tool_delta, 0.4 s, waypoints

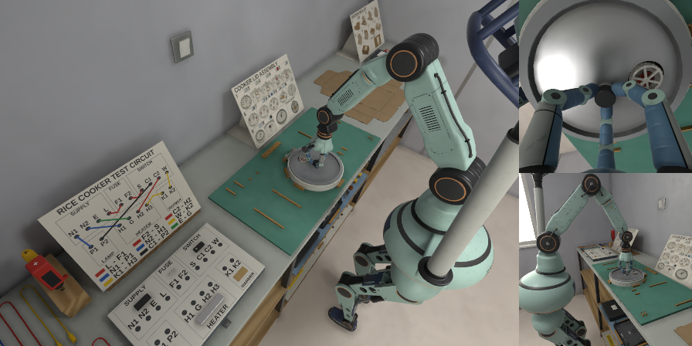R 276 907 889, -3 100 -2, -6 2 100, 21, tips 0 -18 146, 17 8 146, -15 10 145. Base. Camera 967, 3 74 67, 100 -4 0

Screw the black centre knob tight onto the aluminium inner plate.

R500500502501500573486t500514493i480493490m512485492 B500500500
